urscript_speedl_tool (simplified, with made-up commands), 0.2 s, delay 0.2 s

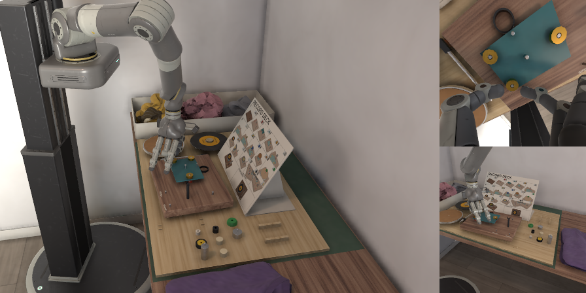R -154 864 1397, -1 100 -5, -33 -5 -94, 29, tips 0 -28 158, 30 125 157, 0 24 160, -30 125 157. Base. Camera 959, 2 50 87, 100 -3 0

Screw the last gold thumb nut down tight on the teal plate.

speedl(in_tool([-0.001, -0.004, 0.036, 0.00, 0.00, 0.00]), a=5)
rq_move(207)
set_thumb([0.000, 0.000, 0.000])
set_index([0.000, 0.000, 0.000])
set_middle([0.000, 0.000, 0.000])
set_ring([0.000, 0.000, 0.000])
set_base([0.000, 0.000, 0.00])
